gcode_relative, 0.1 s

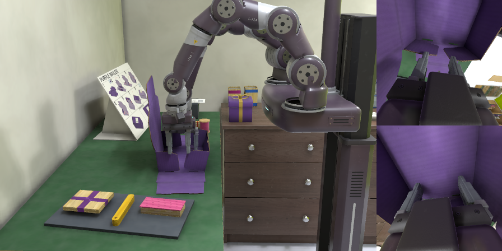R 438 -55 15, 0 0 -100, 100 0 0, 84. L 441 141 89, -3 0 -100, -100 -1 3, 49. Base. Camera 357 1437 561, 4 -96 -29, -100 -3 -2

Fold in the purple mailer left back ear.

T1 G91 G1 X-0.2 Y0.0 Z-0.5 A0.0 B0.0 C0.0 S84.0
T2 G91 G1 X0.7 Y0.1 Z-1.0 A0.1 B-0.9 C0.0 S51.4
